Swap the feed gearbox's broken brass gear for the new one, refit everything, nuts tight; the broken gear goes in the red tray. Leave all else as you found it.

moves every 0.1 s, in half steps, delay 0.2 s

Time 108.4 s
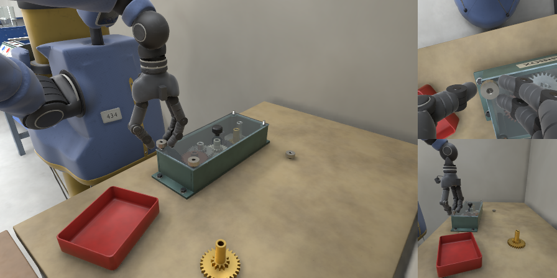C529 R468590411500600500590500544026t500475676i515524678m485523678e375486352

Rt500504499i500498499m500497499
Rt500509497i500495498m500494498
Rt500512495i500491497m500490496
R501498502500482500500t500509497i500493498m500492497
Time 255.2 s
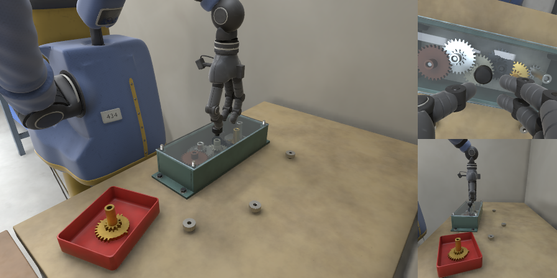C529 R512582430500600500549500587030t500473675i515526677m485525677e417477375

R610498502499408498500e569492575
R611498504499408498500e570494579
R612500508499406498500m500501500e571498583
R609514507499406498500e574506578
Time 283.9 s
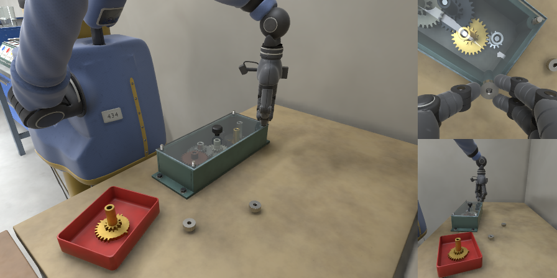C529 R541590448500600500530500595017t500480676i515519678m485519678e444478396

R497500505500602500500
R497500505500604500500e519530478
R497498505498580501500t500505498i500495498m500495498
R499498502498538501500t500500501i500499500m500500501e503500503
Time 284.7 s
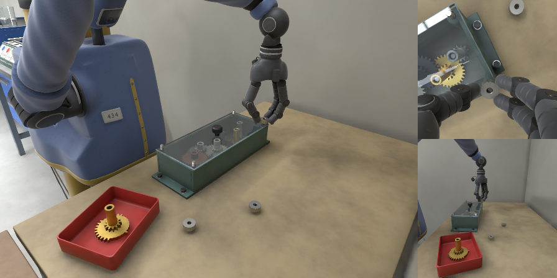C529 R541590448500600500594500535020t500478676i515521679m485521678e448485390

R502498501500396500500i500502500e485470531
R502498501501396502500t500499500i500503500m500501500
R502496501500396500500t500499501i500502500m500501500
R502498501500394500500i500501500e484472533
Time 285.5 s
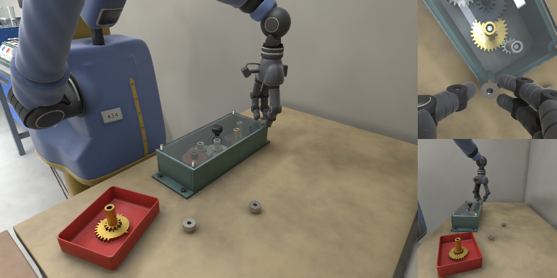C529 R542590448500600500479500598030t500474677i515526678m485525678e441473403

R501498504500390500500
R502498506500392500500e487476545
R501498504500392500500
R500498506502392501500e487478547
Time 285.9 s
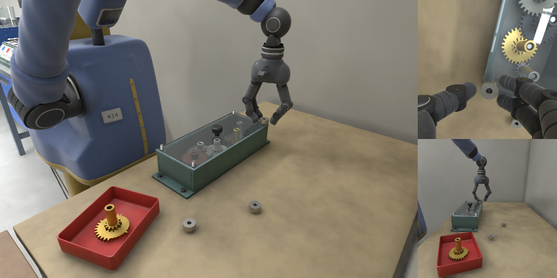C529 R542590448500600500411500545030t500473676i515526678m485525678e438467412

R499498504502392501500
R499498504500390500500
R499498504500390500500
R497498505500392500500e491484552
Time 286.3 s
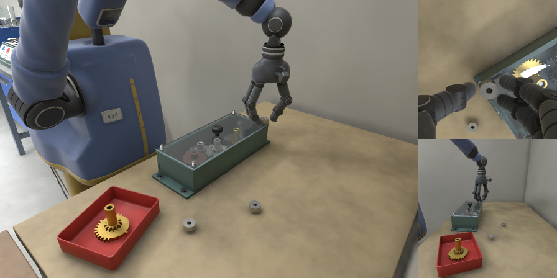C529 R542590449500600500405500469030t500473676i515526678m485525678e435462423

R499498504502392499500
R497498503502392499500e493486553
R499498502500392500500
R497496503500392500500
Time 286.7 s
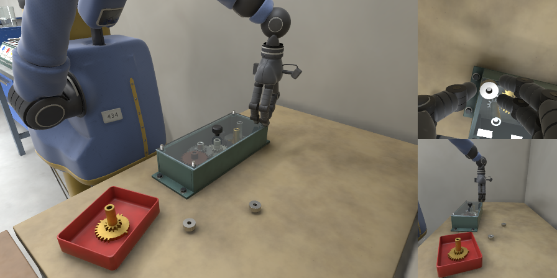C529 R542590450500600500456500410030t500473676i515526678m485525678e433458434

R497498503500392500500
R498498499500392500500
R498498499501394502500t500505500i500494500m500496500e502500555
R496498501501402502500
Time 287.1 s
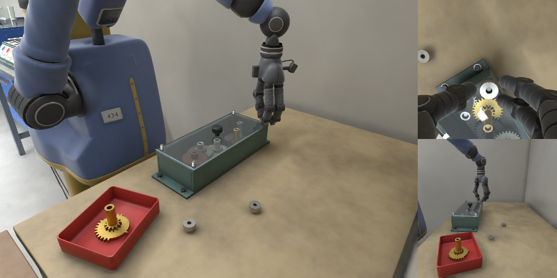C529 R541590450500600500532500405030t500473676i515526678m485525678e431455446

R496500501501412502500t500505500i500494500m500496500e505502517
R498500501502438499500t500505500i500494499m500496500
R499500498502472499500t500505500i500499499m500496500
Rt500499500m500496500
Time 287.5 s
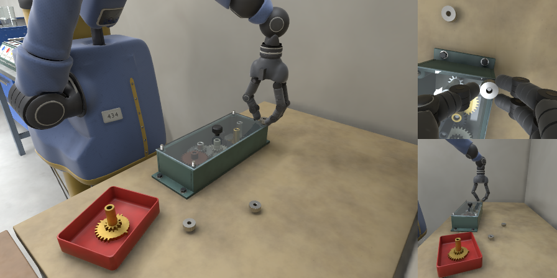C529 R541590449500600499581500442022t500477676i515521679m485522678e431455456

R499500502t500504498i500496499m500499499
Rt500508497i500492498m500496498
R499500502500532500500t500514495i500488497m500492497
R501498504498576501500t500519492i500485494m500487495
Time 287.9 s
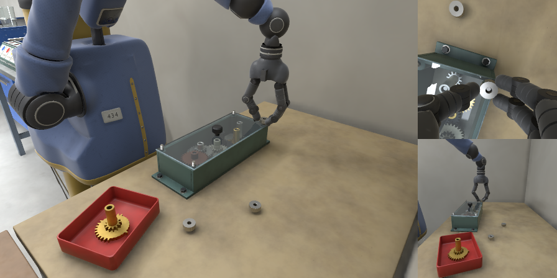C529 R541590449500600500588500452019t500478677i515520678m485519678e431455455

R501498504500602500500t500519492i500484494m500487495
R501498504499608498500t500522490i500482493m500485494
R501498502499608498500t500524489i500481493m500483494
R503498503498610501500t500526488i500480492m500483493e511512446
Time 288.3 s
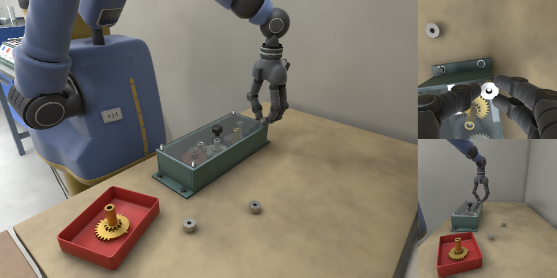C529 R541590449500600501551501414016t500480676i515518678m485518677e431456448

R502498501500610500500
R502498501500610500500m500483493
R502498501500610500500t500525488e515516447
R502498501498608501500
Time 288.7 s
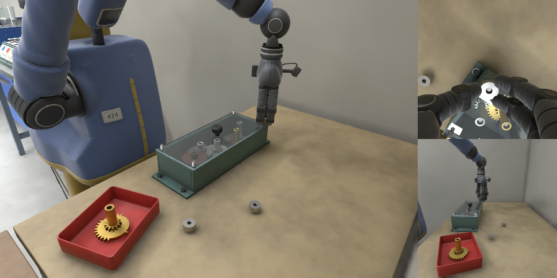C529 R542590450500600501474501403015t500480676i515518678m485518677e432458435

R502498499498608499500
R502498499498608499500
R500498500500610500500
R499498498500610500500e518526452
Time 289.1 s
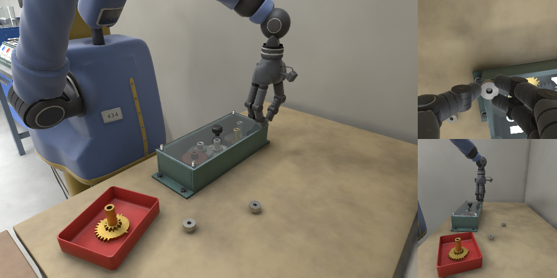C529 R542591449500600500413501450015t500480676i515518678m485518677e435461424

R499498498500608500500
R498498499498608501500
R498498499498608501500e520530458
R498498501498608501500
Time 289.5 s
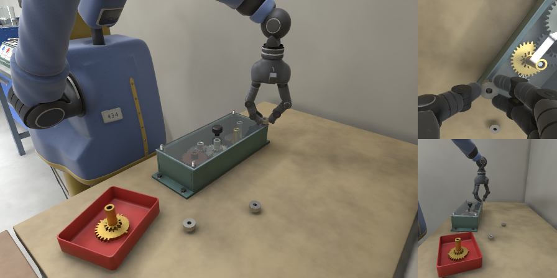C529 R542591449500600501404500527015t500480676i515518678m485518677e438466413

R496498501500610500500e519530460
R496498499500608500500
R496498501498592501500t500522490i500482493m500484494
R499498502498572501500t500524489i500481492m500480492
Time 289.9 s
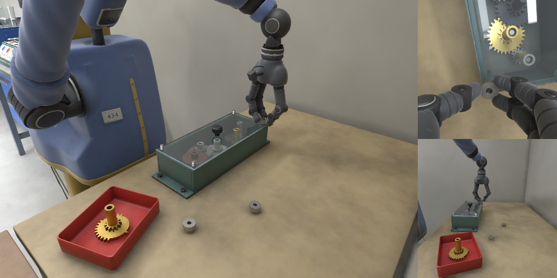C529 R542591448500600501451500587016t500480676i515518678m485519677e441472403

R499498504498560501500m500478491e512516484
R499500504500556500500
R501498502500498500500
hold
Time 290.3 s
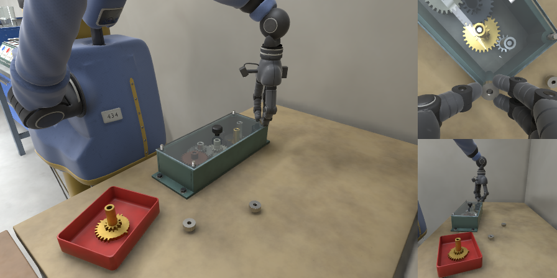C529 R541590448500600500501500600015t500481675i515516677m485520678e444477398

hold
hold
hold
R499498504500516500500
R499498504500534500500
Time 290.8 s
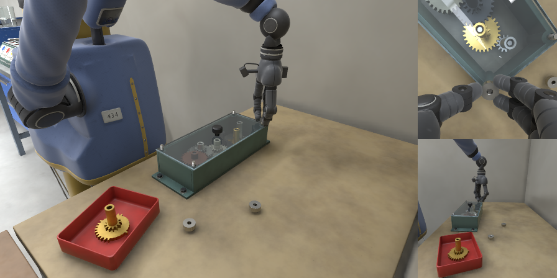C529 R541590448500600500495500600015t500482675i515517678m485520678e444477397

R500498506500544500500
R500498506500546500500e510512491
R502498506500546500500
R502498506500546500500
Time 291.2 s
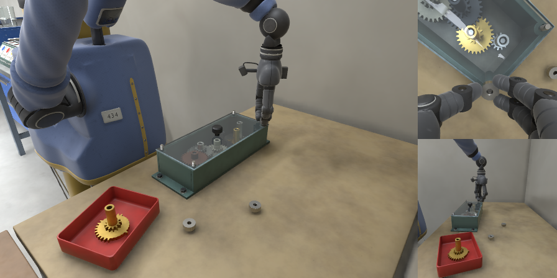C529 R541590448500600500511500599014t500481675i515516677m485520678e445479395

R503498503500548500500i500486494m500476490
R505498503500544500500
R505498503500528500500i500490495m500474489
R506500500499512498500
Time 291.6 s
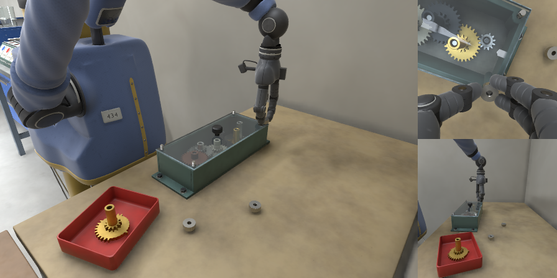C529 R540590448500600500546500589013t500482675i515512676m485522678e446481393

hold
Ri500493497
R506500500500502500500t500518492i500495497m500480492
R506498500t500506498i500498499m500493498
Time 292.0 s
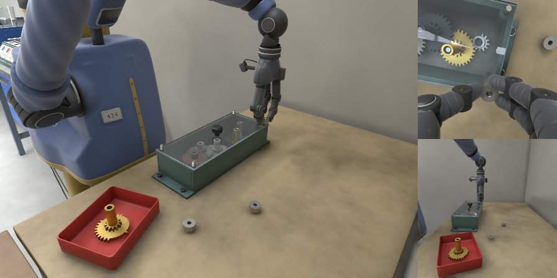C529 R540590449500600500556500583012t500482675i515510676m485522678e447483392

Rt500499500i500501500m500501500
Rt500498500i500502500m500502500
Rt500497500i500504500m500503500
Rt500497500i500505500m500504500
Rt500494501i500515502m500505500
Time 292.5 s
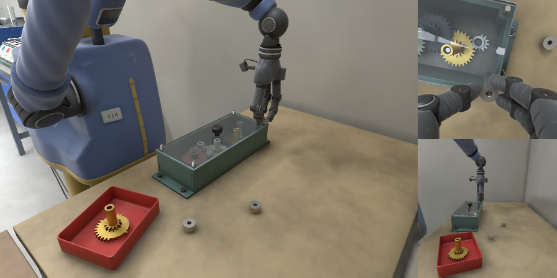C529 R540590449500600500556500583016t500479676i515511676m485524678e447483392

R504496499t500494501i500517502m500501500
R501492502t500496501i500516502
R499478504i500506501
R498462509500494500500i500499501e489480520
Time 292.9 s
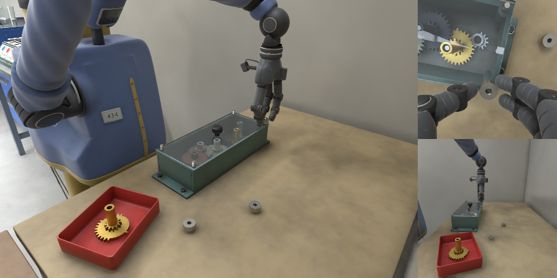C529 R541590448500600500557500582030t500474676i515523677m485528678e447483392

R499456529500460500500e488468540
R502462555500426500500i500497500e493462560
R503476576500406500500e502466570
R505490581500402500500e507472568
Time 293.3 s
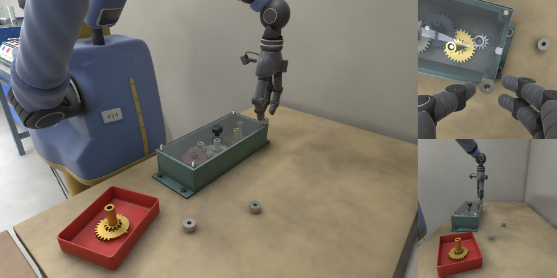C529 R541585449500600500553500585033t500472677i515529678m485527678e445478396

R505498581500402500500e509476568
R503500582500402500500e507478568
R503504582500402500500e505480569
R502512580502402501500e506484564
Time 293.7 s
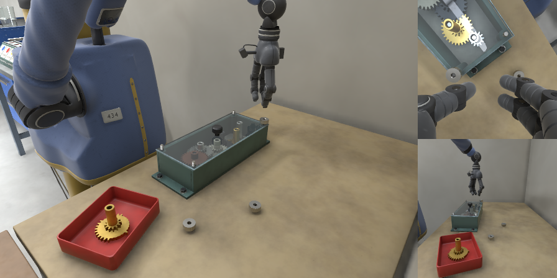C529 R542581466500600500480500598033t500472677i515527678m485527678e445471411

R501530566502402501500
R500550548502402499500
R501568527502400499500
R501576510502402499500e517506525
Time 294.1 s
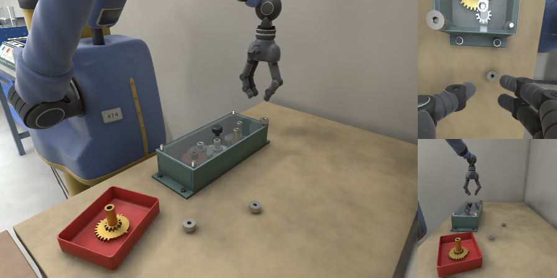C529 R542583481500600500426500568033t500472677i515527678m485527678e446467426

R499570502502414499500
R498556501502430499500
R498530501502458499500
hold
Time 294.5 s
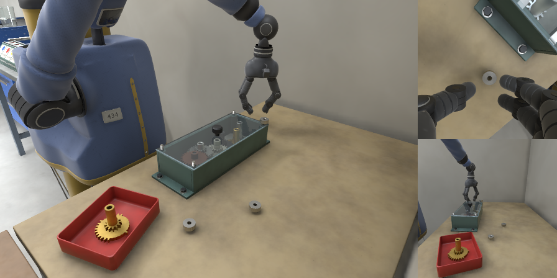C529 R543598486500600500400500503033t500472677i515527678m485527678e450468433

R498498501499498498500
hold
hold
R498516501t500502500i500499500m500499500
